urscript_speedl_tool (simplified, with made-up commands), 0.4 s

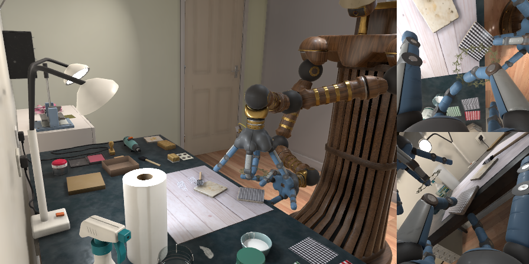R 268 560 1074, -86 0 -51, 0 100 0, 43, tips 0 -32 179, 146 0 157, 0 31 178, -146 0 157. L 195 442 958, 0 100 0, 39 0 92, 13, tips 0 16 163, 131 0 170, 0 -17 162, -130 0 170. Camera 568, 1 28 96, 100 -2 0

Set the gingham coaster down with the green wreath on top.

right: speedl(in_tool([0.000, 0.000, 0.000, 0.00, 0.00, 0.00]), a=5)
right: rq_move(198)
right: set_thumb([0.000, 0.000, 0.000])
right: set_index([0.000, 0.000, 0.000])
right: set_middle([0.000, 0.000, 0.000])
right: set_ring([0.000, 0.000, 0.000])
left: speedl(in_tool([0.005, 0.004, 0.000, 0.00, 0.00, 0.03]), a=5)
left: rq_move(255)
left: set_thumb([0.000, 0.000, 0.000])
left: set_index([0.000, 0.000, 0.000])
left: set_middle([0.000, 0.000, 0.000])
left: set_ring([0.000, 0.000, 0.000])
